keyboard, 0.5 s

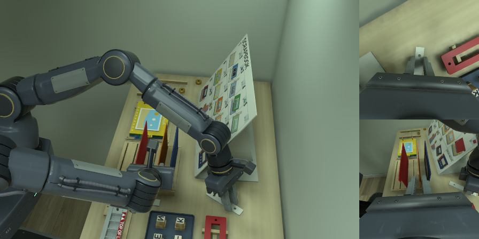R -48 825 745, 10 56 82, 99 -1 -11, 15. L 161 951 725, 26 94 -22, -62 -1 -78, 21. Base. Camera 966, 1 66 75, 100 -2 0

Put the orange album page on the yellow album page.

L> a3 r53 s24 x21
